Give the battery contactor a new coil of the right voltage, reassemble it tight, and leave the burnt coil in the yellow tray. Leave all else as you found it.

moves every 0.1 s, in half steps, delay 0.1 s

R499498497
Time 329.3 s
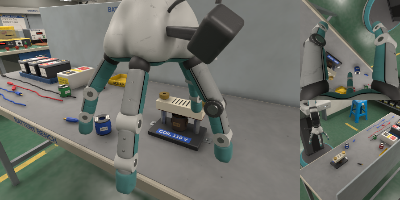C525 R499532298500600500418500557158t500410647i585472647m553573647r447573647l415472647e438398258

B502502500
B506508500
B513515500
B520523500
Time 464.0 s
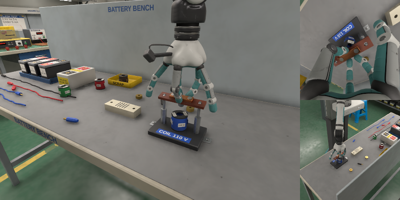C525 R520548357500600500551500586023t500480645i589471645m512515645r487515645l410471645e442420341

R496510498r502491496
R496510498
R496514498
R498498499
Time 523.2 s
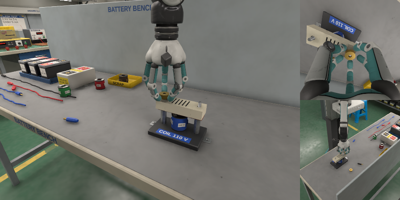C525 R508548363500600501440500580040t500472647i527491646m517523646r484523646l473491646e437414344

R498496499500398500500
R498498499500398500500
R498498499500404500500
R498498499500440500500
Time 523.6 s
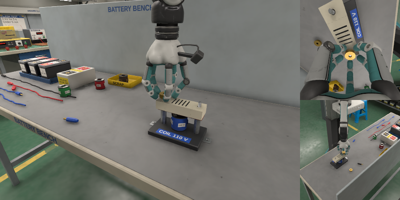C525 R508548363500600500401499515040t500472647i527491646m517523646r484523646l473491646e437415344

hold
hold
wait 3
R496500498
hold
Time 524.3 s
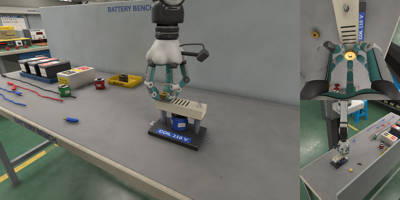C525 R508548363499600500400499498040t500472647i527491646m517523646r484523646l473491646e437415344

hold
hold
Rt500504500i497501500m498498500r501498500l503501500
R498498499501502498500t500507500i494502500m496495500r503495500l506502500
R498498499501504498500t500505500i491503500m494492500r505492500l509503500
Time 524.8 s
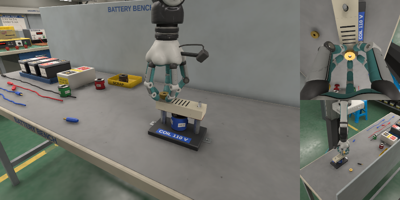C525 R508548363500600500400500498038t500474647i526492646m516522646r484522646l474492646e437415344

R498498499500508500500t500505500i495501500m497496500r503496500l504501500
R500498500500522500500t500505500i495501500m497496500r503496500l505501500
R498498499500540500500t500504499i496501498m498496498r503496498l504501498
R498498499500568500500t500507495i488504493m493490493r507489493l512504493
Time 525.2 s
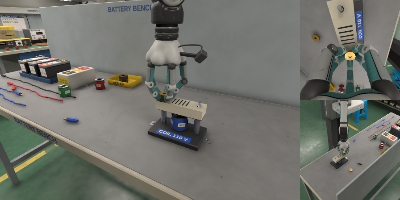C525 R508548363500600501401500511026t500480647i520493647m513517647r487518647l480494647e437415344

R498498499500592500500t500509494i486506491m491488491r508487491l513504492
R498496499500600500500m491489492r508487491l514504492
R498496499500602500500t500510495i485507491m490488492r510486491l515504492
R498496499500602500500t500512494i483508490m488486490r511485490l517505490
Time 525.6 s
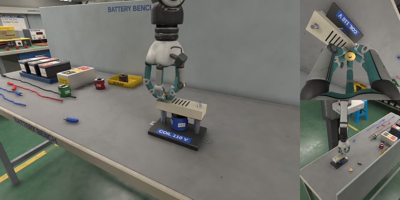C525 R508549363500600501430500571023t500480646i519493646m512515646r488516646l482494646e437415344

R498496499500602500500t500512493i482509489m488485489r512485489l518505489
R498496499500604500500
R498496499500604500500
R498496499500602500500r512484489
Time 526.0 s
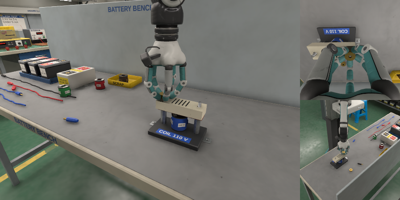C525 R508549363500600500501500600023t500481645i519493646m512515646r488516646l482495645e437415344

R498496499500602500500
R498496499500604500500
R498496499500596500500
R497496501500560500500t500507496i488508493m490491493r508489493l512502494
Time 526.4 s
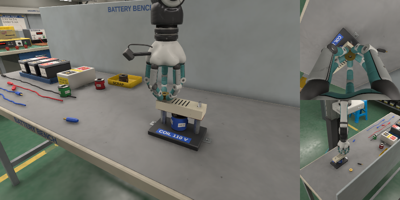C525 R508549363500600500571500570023t500481645i519493646m512515645r488516646l482495645e437415344

Ri488509493
hold
R498496499
hold
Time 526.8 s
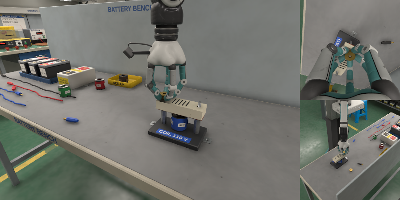C525 R508549363500600500582500557023t500480645i519494646m511516646r488516646l482494646e437415344

hold
R498494499
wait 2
R498494499500530500500t500513494i481510488m488485489r513484488l519506489
R498494499500558500500t500516491i477511484m485481485r516481484l523507485
R498494499498566499500
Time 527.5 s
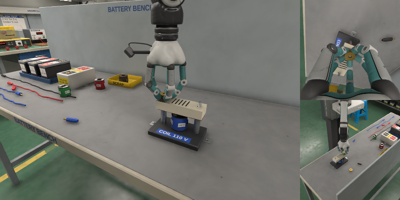C525 R508549363500600500590500544023t500481645i519494646m511516646r488516646l482494645e437415344

R500494500498566499500
R500494500500566500500i477512484m484481484
R498494499501566498500t500517490i476513482m483480483r517479483l525506483
R498494499501568498500t500519488i473514479m481477480r519477480l528507480
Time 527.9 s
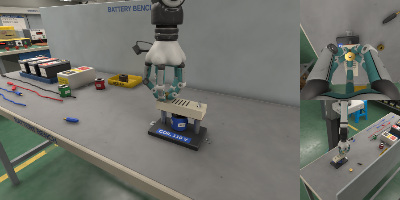C525 R508549363500600499600500495022t500481645i518493646m511515645r488516645l482495645e437415344

R500494500500568500500t500521486i470515475m480475476r520474476l531508477
R500492500500566500500t500522485i469515474m479474475r521473475l532508476
R500492500500566500500
R500492500500568500500t500522486i469517474l532506476
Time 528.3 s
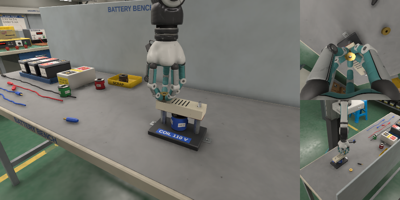C525 R508549363500600499585500447022t500482645i518492645m512515645r489516645l482496645e437415344

R500492500501568498500
R500492500501568498500i470520474m475476475r518471475l533503476
R500492500500566500500m474477475r516470475l533501476
R501492498500550500500i471522474m473478475l533498477
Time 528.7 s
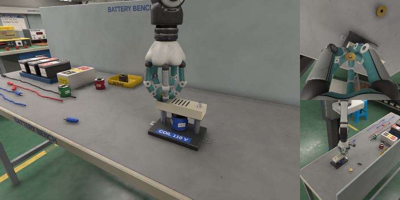C525 R508549363500600500549500413022t500482645i517490645m515513645r492518645l482499645e437415344

R501492498500532500500
R501492498500526500500i472524474m471479475r513469475l534496476
R500492500500526500500l535495476
R500492500499524497500i471524473m470480475r512468475l535494476
